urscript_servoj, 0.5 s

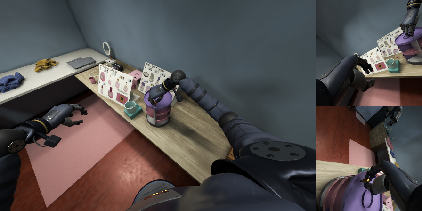R joints 39 38 -31 100 72 -76 -55, 558 -176 275, 31 -2 -95, 11 99 1, 8, tips 16 35 124, 23 58 125, 7 58 125, -10 43 56, -22 42 51. L joints 14 39 -5 130 49 -66 4, 510 200 361, 37 -21 -90, -78 46 -43, 22, tips 15 -29 124, 24 -65 125, 6 -65 125, -10 -41 66, -21 -39 60. Torso joints 832. Base. Head -21 49. Camera 123 -28 761, 62 -24 -75, -36 -93 0
servoj([0.6722, 0.6704, -0.5393, 1.7456, 1.2554, -1.3284, -0.9630]) # right
rq_move(233) # right
set_thumb([0.016, 0.035, 0.124]) # right
set_index([0.023, 0.058, 0.125]) # right
set_middle([0.007, 0.058, 0.125]) # right
set_ring([-0.010, 0.043, 0.056]) # right
set_little([-0.022, 0.042, 0.051]) # right
servoj([0.2414, 0.6882, -0.0806, 2.2610, 0.8565, -1.1601, 0.0754]) # left
rq_move(198) # left
set_thumb([0.015, -0.029, 0.124]) # left
set_index([0.024, -0.065, 0.125]) # left
set_middle([0.006, -0.065, 0.125]) # left
set_ring([-0.010, -0.041, 0.066]) # left
set_little([-0.021, -0.039, 0.060]) # left
set_torso([0.832])
set_base([0.000, 0.000, 0.0000])
set_head([-0.3664, 0.8505])

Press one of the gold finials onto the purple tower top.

servoj([0.6517, 0.6721, -0.5419, 1.7439, 1.2490, -1.3099, -0.9746]) # right
rq_move(255) # right
set_thumb([0.020, 0.056, 0.116]) # right
set_index([0.021, 0.046, 0.120]) # right
set_middle([0.006, 0.050, 0.122]) # right
set_little([-0.021, 0.041, 0.052]) # right
set_thumb([0.015, -0.028, 0.124]) # left
set_little([-0.021, -0.039, 0.059]) # left
set_base([0.000, 0.000, 0.0001])
